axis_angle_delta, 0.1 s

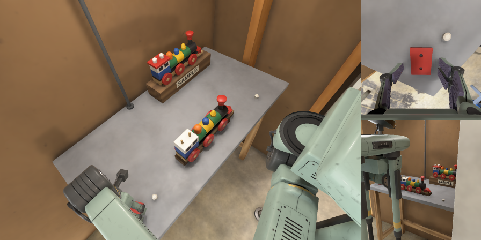R 497 395 48, 0 0 -100, -86 -51 0, 80. Base. Camera 262 329 667, 46 -38 -81, -72 -69 -9

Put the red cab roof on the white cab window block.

position: 0.0 0.0 -0.3; rotation: 0.89 -0.42 -0.18 0.1
base: 0.0 0.0 0.0
